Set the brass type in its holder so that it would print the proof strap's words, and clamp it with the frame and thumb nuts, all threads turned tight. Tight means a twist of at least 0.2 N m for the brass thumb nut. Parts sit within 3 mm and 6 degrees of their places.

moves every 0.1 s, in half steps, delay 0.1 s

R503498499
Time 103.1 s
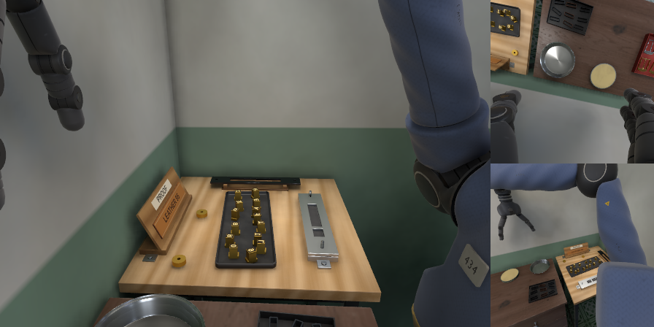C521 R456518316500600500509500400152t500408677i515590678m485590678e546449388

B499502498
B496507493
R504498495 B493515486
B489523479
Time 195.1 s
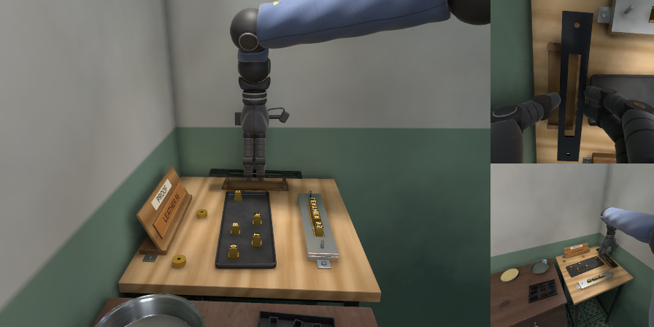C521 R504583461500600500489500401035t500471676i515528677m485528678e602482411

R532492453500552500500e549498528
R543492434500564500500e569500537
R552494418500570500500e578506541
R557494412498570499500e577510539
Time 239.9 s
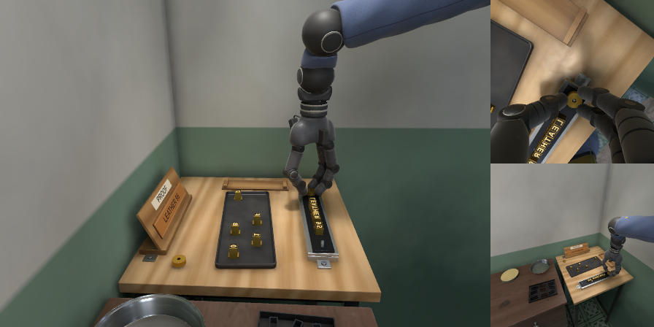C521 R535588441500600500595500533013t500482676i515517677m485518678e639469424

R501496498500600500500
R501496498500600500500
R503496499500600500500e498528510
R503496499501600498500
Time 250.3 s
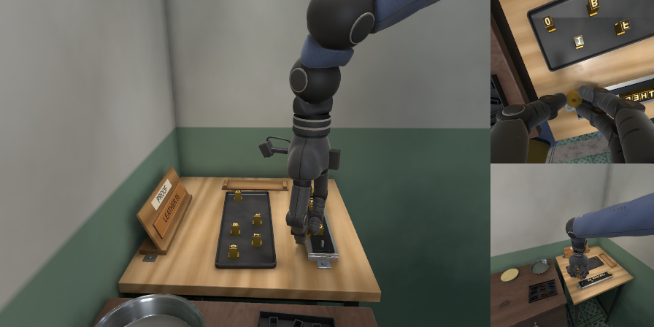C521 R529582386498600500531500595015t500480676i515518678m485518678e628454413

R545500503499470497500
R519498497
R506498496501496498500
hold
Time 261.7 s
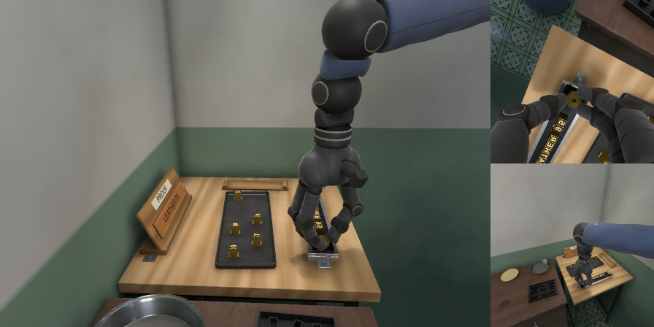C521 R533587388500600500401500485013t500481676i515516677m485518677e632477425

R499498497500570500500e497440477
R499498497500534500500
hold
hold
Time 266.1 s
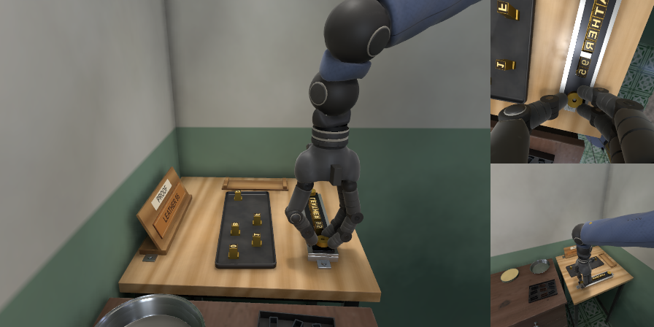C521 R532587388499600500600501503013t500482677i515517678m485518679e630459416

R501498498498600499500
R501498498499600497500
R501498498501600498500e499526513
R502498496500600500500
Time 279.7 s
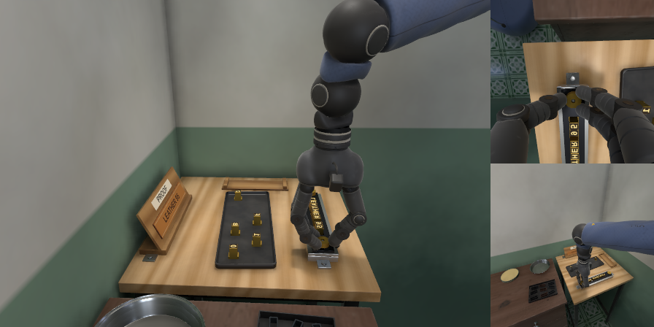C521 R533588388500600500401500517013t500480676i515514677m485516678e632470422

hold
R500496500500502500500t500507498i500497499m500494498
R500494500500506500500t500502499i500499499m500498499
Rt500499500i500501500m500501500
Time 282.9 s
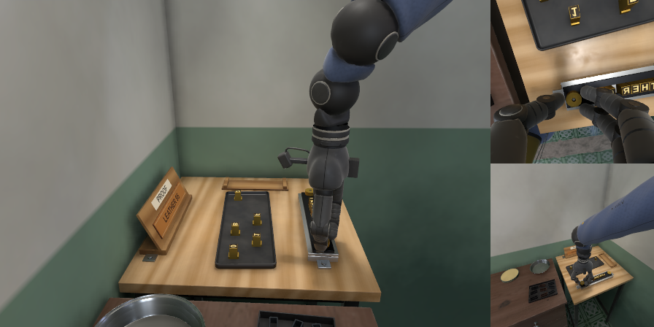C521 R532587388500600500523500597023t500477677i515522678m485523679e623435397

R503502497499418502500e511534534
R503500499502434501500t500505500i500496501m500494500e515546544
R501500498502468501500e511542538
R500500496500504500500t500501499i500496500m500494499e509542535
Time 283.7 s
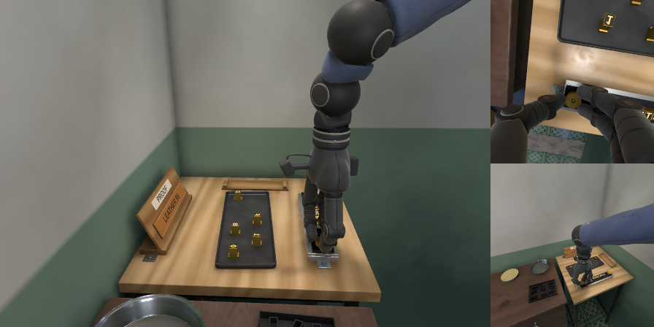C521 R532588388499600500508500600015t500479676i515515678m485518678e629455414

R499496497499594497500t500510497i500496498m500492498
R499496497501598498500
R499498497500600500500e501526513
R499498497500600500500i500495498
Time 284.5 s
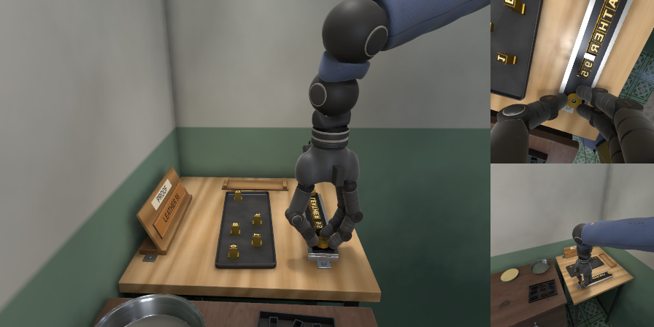C521 R532588389499600500599501512012t500482676i515515677m485518678e631466420

R499496497500590500500
R499496497500590500500
R501498498500594500500e500524509
R499498497498598499500
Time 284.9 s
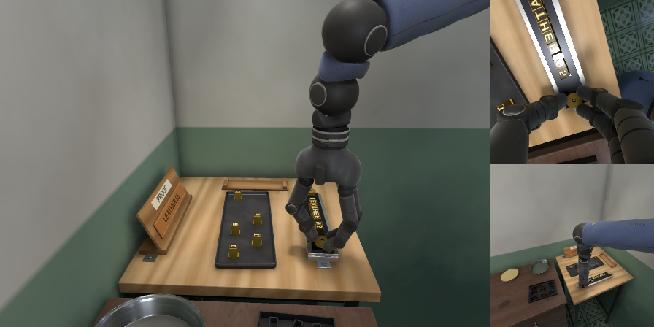C521 R532588389499600500584501446012t500482676i515515677m485517678e631468421

R499496497498600499500
R501498498500600500500e500524509
R501498498500598500500
R499496497500600500500
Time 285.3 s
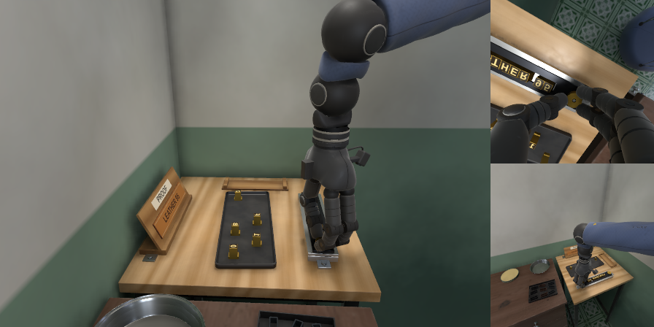C521 R533588389499600500527500404012t500482676i515515677m485517678e632472423

R499498497500600500500e500522509
R499498497500600500500
R499498497500600500500
R499498497500598500500e501522507
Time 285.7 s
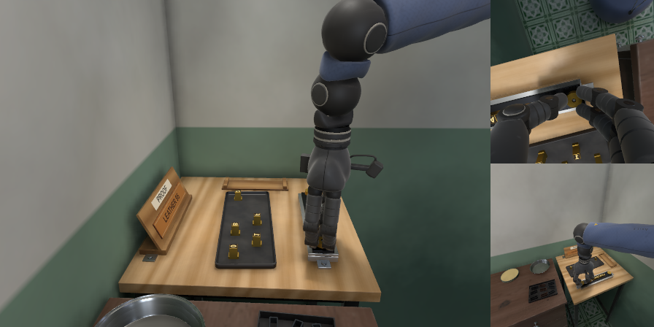C521 R533588389500600500447500415012t500481676i515515677m485517678e633478425

R499496497500596500500
R499496497500596500500e502516505
R499498497500596500500i500496499
R499498497500594500500e501508503
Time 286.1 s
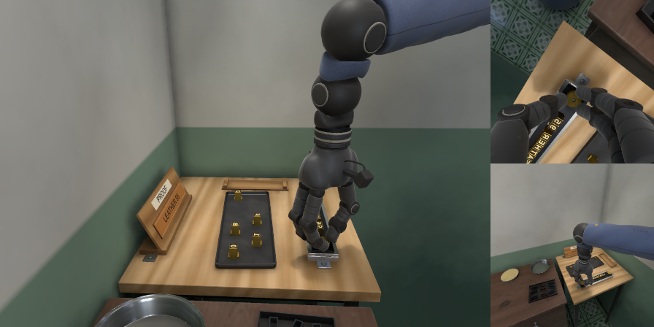C521 R533588388500600500408500462012t500481676i515514677m485517678e633480426

R499498497500584500500e501476494
R501496498500500500500i500498500e502502501
R501498498e503524508
Rt500506498i500501501m500495499
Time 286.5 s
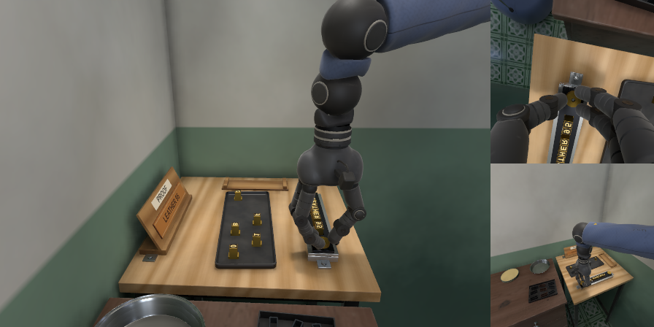C521 R533587388500600500401500487011t500481676i515513677m485516678e633481426

Rt500504499i500502501m500497499
hold
R499498497500500500500
hold
R501498498
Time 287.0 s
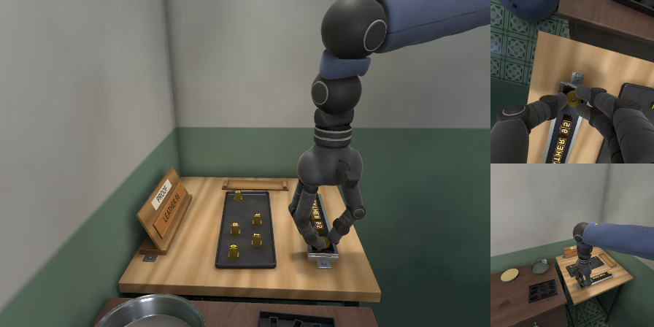C521 R533587388500600500401500488012t500481676i515514677m485516678e633481426

hold
hold
Ri500499500m500496499
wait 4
Ri500501500m500497499
Rt500501500i500501500m500499500
Rt500499500m500501500
Rt500498500i500502500m500502500
Rt500496500i500504500m500504500
Rt500496500i500505500m500504500
hold
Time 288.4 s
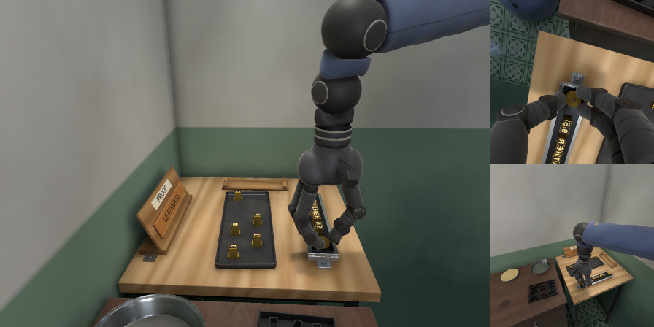C521 R533587388500600500401500487016t500479676i515515677m485519678e633481426

R502496496t500499500
R502494496i500503501m500501500
R499488497i500503501e499492497
R499484497e499478493
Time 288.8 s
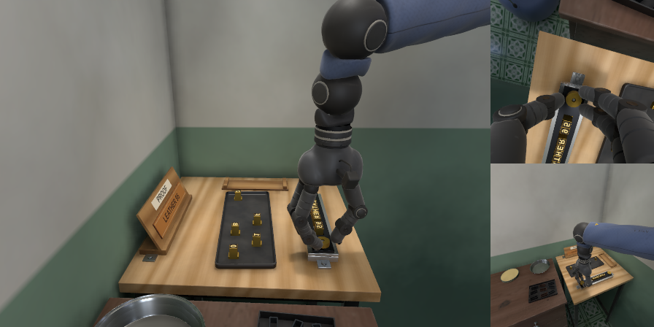C521 R533587388500600500401500487022t500476676i515519677m485522678e633481426

R499478497i500502500e500468489
R501478498e502472490
R501482498
hold
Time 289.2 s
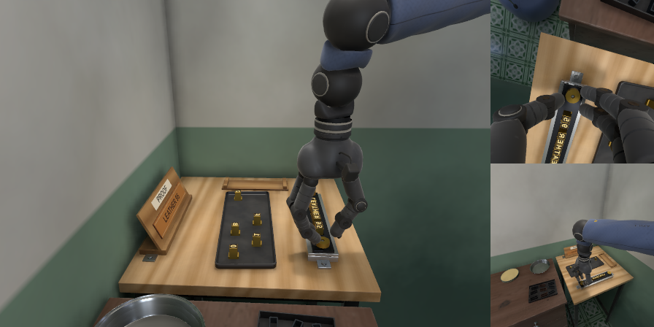C521 R533583388500600500401500487023t500476676i515522678m485522678e633474424

hold
hold
Rt500499500m500501500
Rt500490504i500510503m500510503
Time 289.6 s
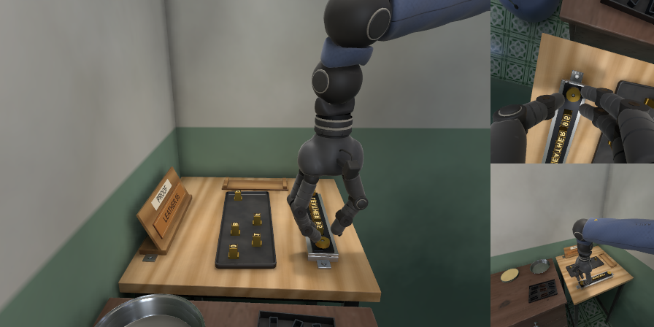C521 R533583388500600500401500487023t500476676i515522678m485522678e633474424

Rt500470507i500528505m500532506
Rt500450504i500553503m500547503
Rt500448498i500555498m500555497
Rt500462493i500536495m500539494
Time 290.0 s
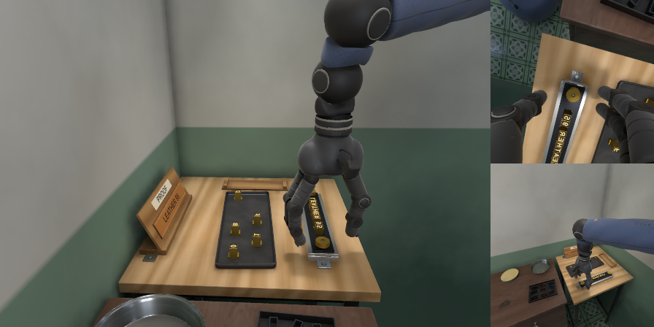C521 R533583388500600500401500487119t500428683i515571683m485569683e633474424

Rt500480494i500519495m500522495
Rt500491496
Rt500496499
hold
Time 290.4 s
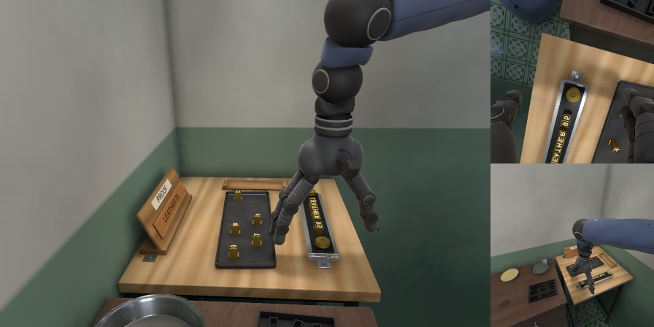C521 R533583388500600500401500487152t500409677i515589679m485590678e633474424

R499498497502498501500t500506501i500497500m500496500
R499498497502496501500t500513500i500489500m500488500e497494497
R502498496500494500500i500489500e499482493
R502498496500488500500t500509499i500490499m500490499e498476490
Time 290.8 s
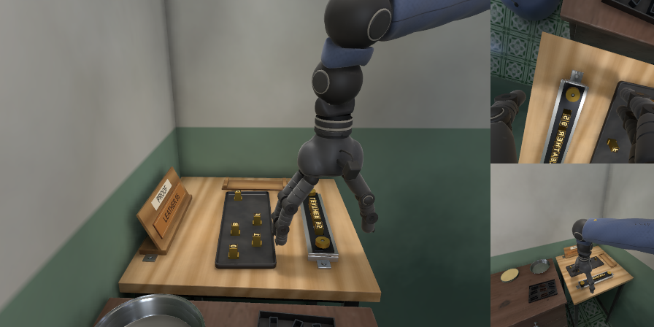C521 R533583388500600500401500485142t500417677i515582679m485582679e633473423

R501500498500482500500t500507499i500490499m500490499
R500502500500476500500t500506500i500489500m500489500
R500504500500470500500t500506500i500488500m500488500e496498498
R499502497500468500500t500507500i500488500m500488500
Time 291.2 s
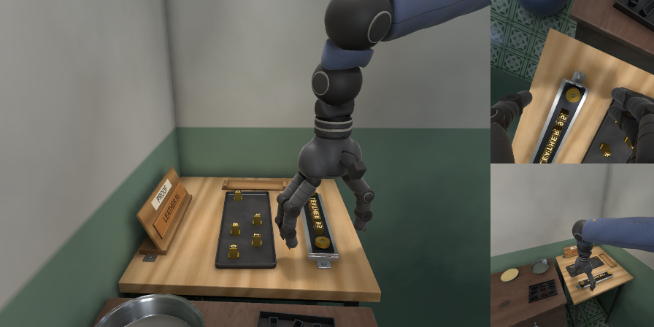C521 R533584389500600500405500468117t500427677i515567678m485567678e633468421

R500502496500468500500t500507500i500489500m500488500
R501504498500466500500t500508500i500488500m500488500
R500504500500466500500t500508500i500488500m500488500
R499502497502466501500t500509500i500488497m500488496
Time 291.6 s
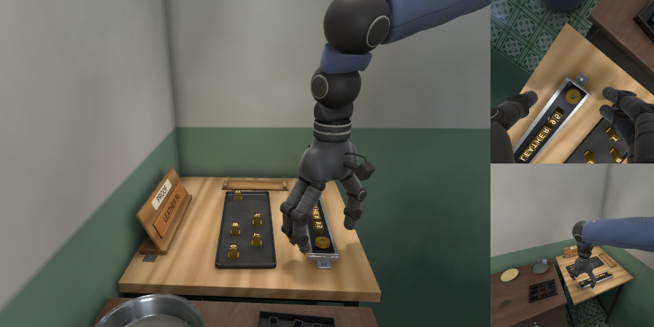C521 R533585389500600500415500448096t500435677i515554678m485554678e632468421

R499502497502466501500t500509500i500488491m500488491e495494496
R501502498500468500500t500509500i500487485m500487484
R501502498500470500500t500509500i500488486m500489486
R501500498500474500500t500511493i500490491m500490491
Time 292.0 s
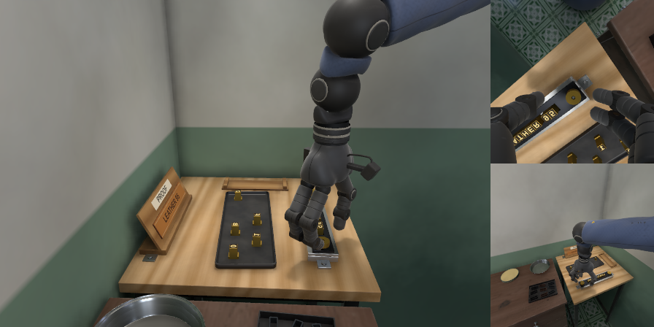C521 R533586389500600500432500427064t500448677i515535664m485535663e632467420

R499500497500478500500t500512489i500490496m500490497
R499500497500486500500t500512485i500493499m500488500
R499500497500492500500t500512488i500494500m500495500
R501498498502496501500t500509493i500495500m500495500
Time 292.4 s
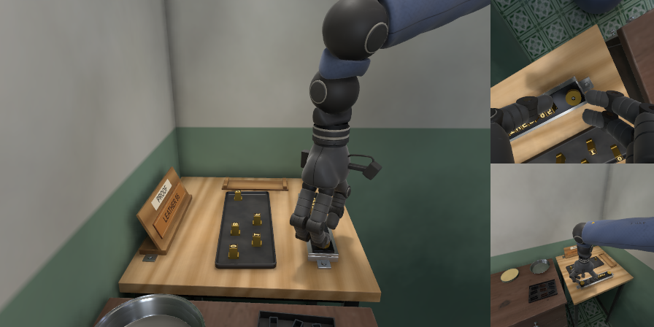C521 R533587389500600500441500419037t500464661i515525660m485523660e631467420

Rt500507497i500495500
Rt500505500
Rt500505500
Rt500502500
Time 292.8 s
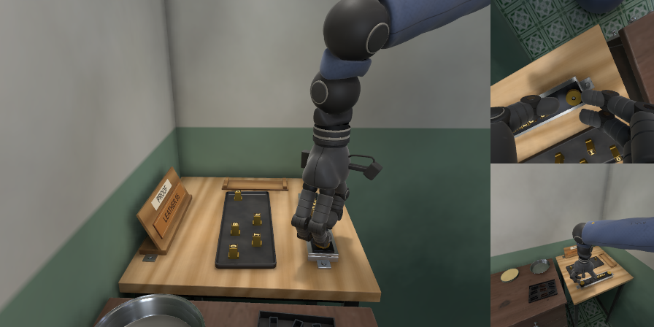C521 R533587389500600501442500419026t500472659i515521660m485521660e632467420

R501508498t500504499i500497499m500497499
R501518498t500504500i500500499m500499500
R501524498t500503499i500498499m500498499
R501522498t500506497i500495498m500495498e493512501
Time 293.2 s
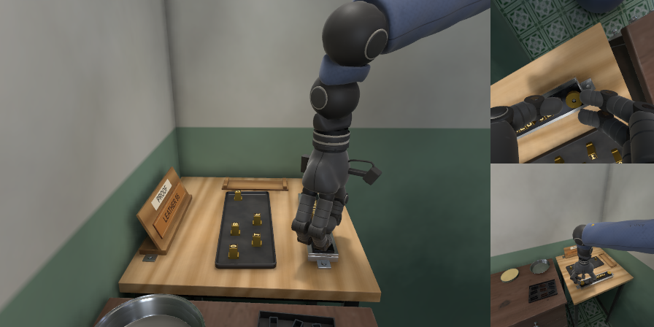C521 R533590389500600501442500419020t500476658i515519659m485519660e631469421

R502514496t500505500i500496501m500495500
R503510499i500498503
R503510499500504500500t500498501m500497501
R503510499500508500500t500498500i500499503m500496500
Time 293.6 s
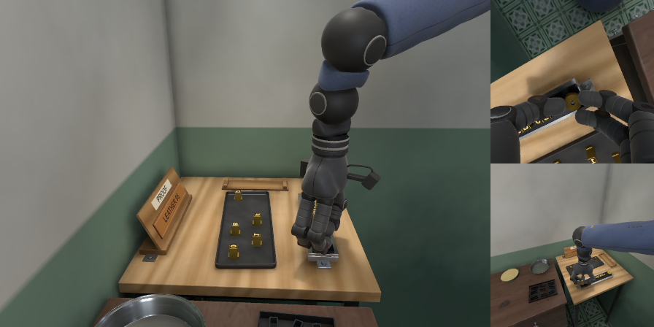C521 R532591389500600500442500419014t500480658i515517657m485515660e630468421

R504510500501516498500i500499503m500495500
R504510502501526498500i500499503m500495500
R504510500501536498500m500495500
R506508501500544500500i500499504m500500499
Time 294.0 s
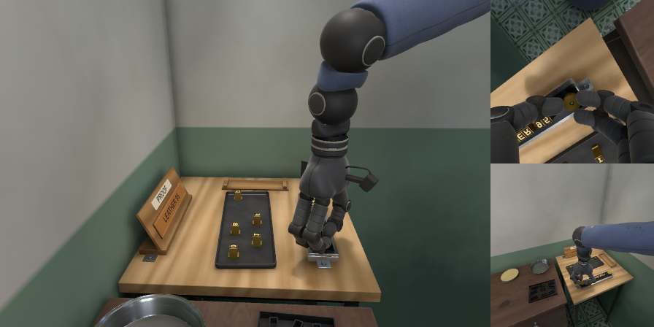C521 R532591388500600500428500431013t500477658i515513656m485513661e630470421

R506508501502546501500m500500499e502512505
R506508501503548499500i500500504
R504508500501548498500i500500504
R504508502500548500500i500500504m500498499
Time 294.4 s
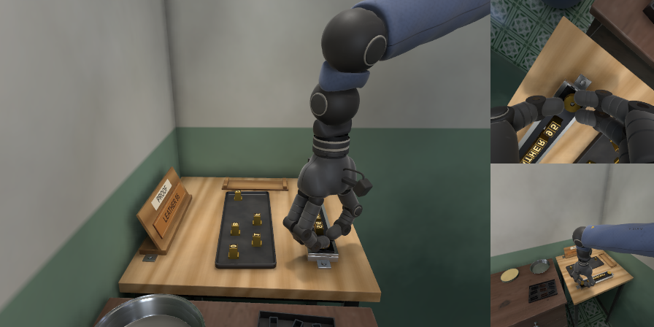C521 R533591388500600500410500455013t500477658i515511656m485515661e631471422

R504508502500548500500i500500504
R504508500501548498500e498516505
R504506500501548498500i500501505m500498499e497512503
R504506500501546498500i500501505m500498499
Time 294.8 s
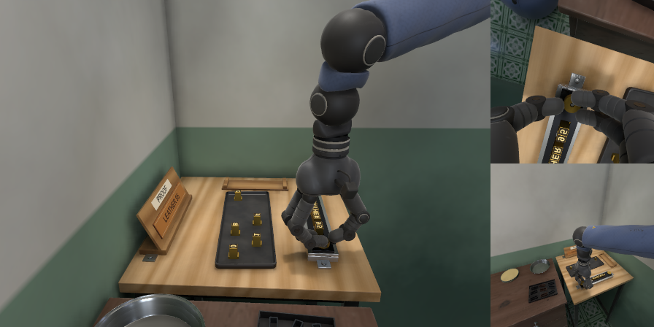C521 R533592388500600500400500493012t500477658i515507655m485516661e631474423

R505506502501540498500i500501505
R505508502500532500500i500501505
R505508502500518500500t500509497i500502503m500493496
R505508502501508498500t500515493i500498500m500488493
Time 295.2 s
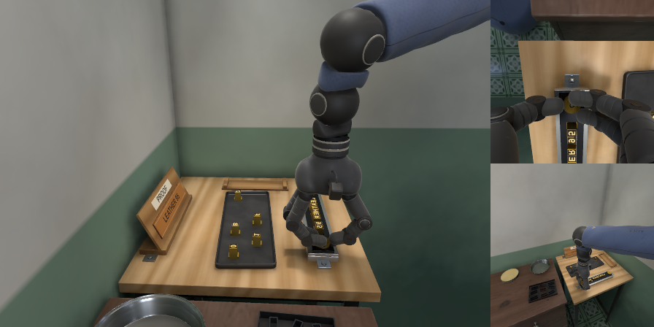C521 R533591388499600500401499514010t500478658i515504655m485517662e631476424

Rt500518491i500495498m500484491
hold
R499498497500500500500t500517491i500495499m500480490
hold
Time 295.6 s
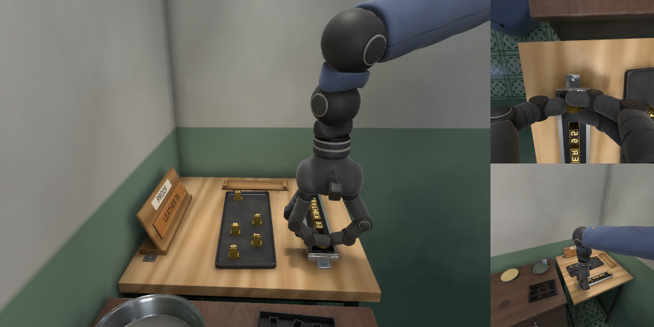C521 R533591388500600500401500516006t500481658i515500653m485519662e631476424

R498498499
hold
R500496496
hold
hold
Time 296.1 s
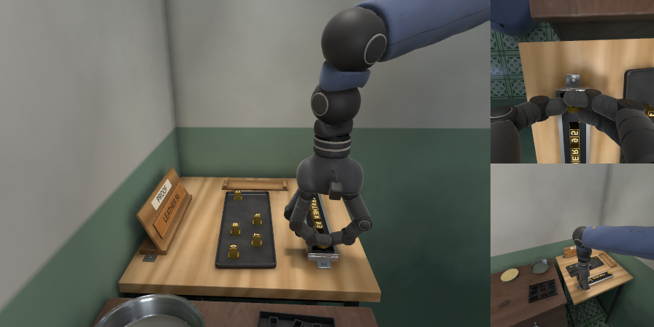C521 R533591388500600500401500516004t500482659i515498654m485519662e631476424

hold
R502496496
hold
Rt500517490i500498500m500476488
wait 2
R499498497t500510494m500486493
Rt500501499i500500499m500498499
Rt500498500i500502500m500501500
Rt500497500i500504500m500503500
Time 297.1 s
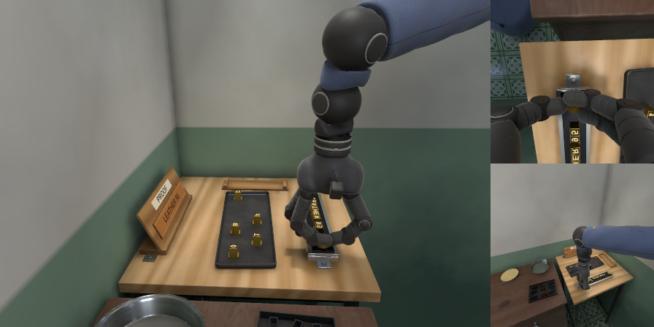C521 R533591388500600500401500516004t500482659i515497654m485519663e632476424

Rt500496499i500505500m500505499
Rt500493500i500512502m500507499
Rt500497499i500517504m500502498
Rt500500499i500515505m500498499
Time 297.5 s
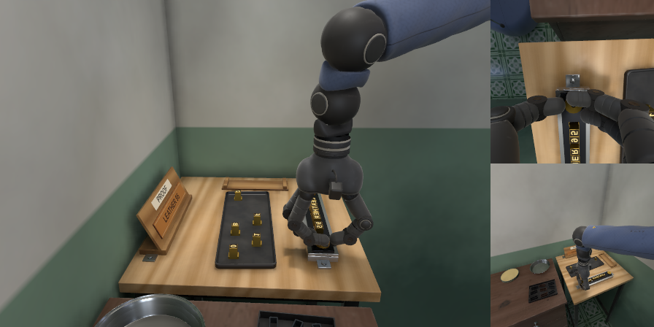C521 R533591388500600500401500516014t500477659i515504654m485524662e631476424

Rt500502500i500510504m500496499
Ri500508504m500497499
R501502498i500508504m500498499
R499506502e497494497
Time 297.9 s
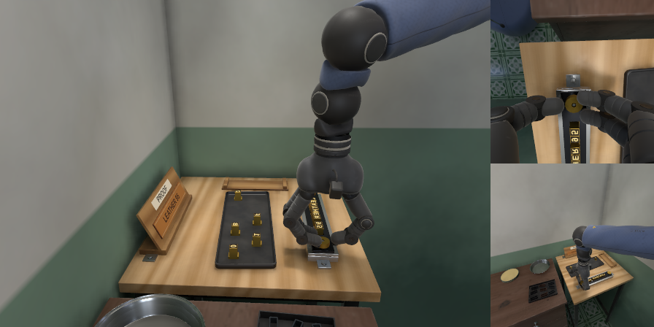C521 R533591388500600500401500516020t500477659i515519659m485522661e632476424

R501506503500490500500i500501500e494476489
R500500500502468501500e495470487
R500496500502448501500i500498499
R501496498500438500500
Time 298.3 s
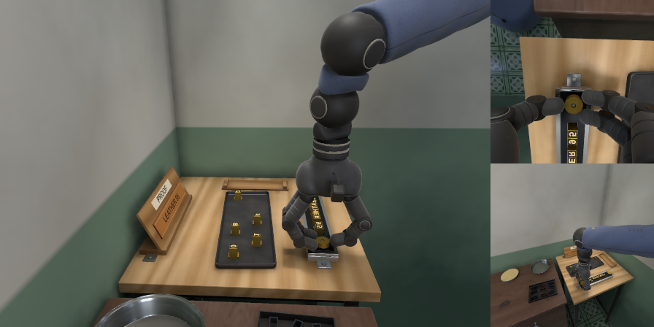C521 R533592388500600500400500506022t500477659i515522660m485521660e631471422

R500496500500430500500e499504502
R500498500500418500500
R498498499500412500500
R499496497500418500500e493486490
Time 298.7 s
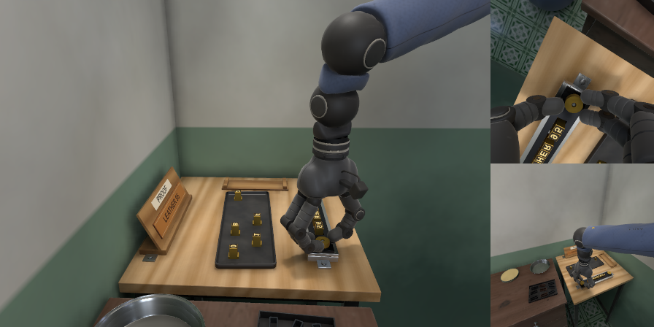C521 R533592389500600500411500455021t500478659i515521660m485521660e631470421

R499496497502434501500
R499496497502462501500
hold
hold
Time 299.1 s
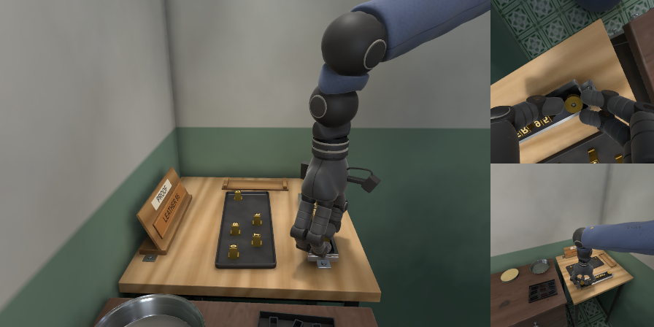C521 R533592389500600500442500418021t500478659i515521660m485521660e630467420

hold
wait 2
R503498499
hold
hold
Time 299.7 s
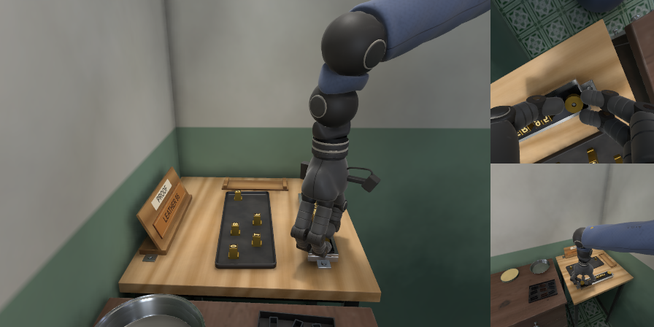C521 R533592389500600501442500419021t500478659i515521660m485521660e630467420

Rt500501500m500499500
Rt500505500m500495500
R501500498m500495500
R501500498500504500500t500504500m500495500
R501498498500508500500t500501498i500497499m500498498
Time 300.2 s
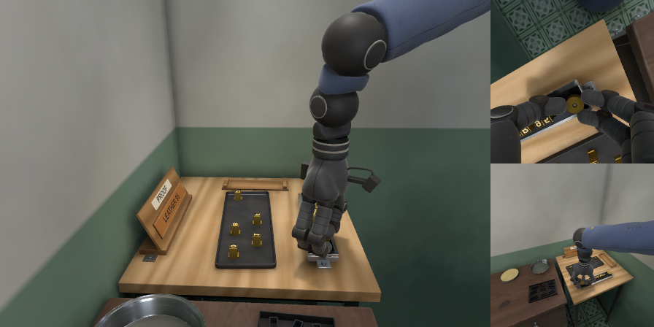C521 R533593389500600501441500419016t500481659i515521660m485518661e630467420

R502498496500516500500t500507495i500492497m500493496
R502498496500526500500t500513491i500487494m500488493
R502498496500536500500t500514491i500487494m500487493
R502498496500544500500t500515492i500487494m500487494e498510504
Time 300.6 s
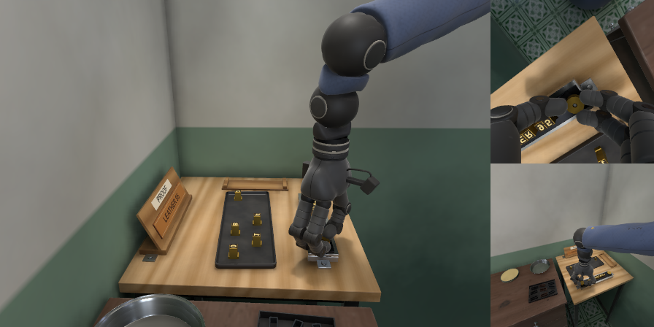C521 R533593389500600500430500428013t500482657i515519659m485516659e631469421

R500496496500546500500
R500496496500544500500
R500498496500534500500i500487494
R499498497500524500500
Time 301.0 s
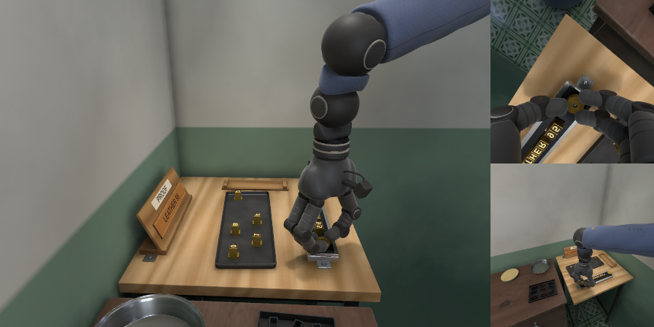C521 R533593389500600500411500454011t500483657i515518659m485515659e631470421

R499498497500518500500
R499498497500516500500
R501498498500498500500
hold
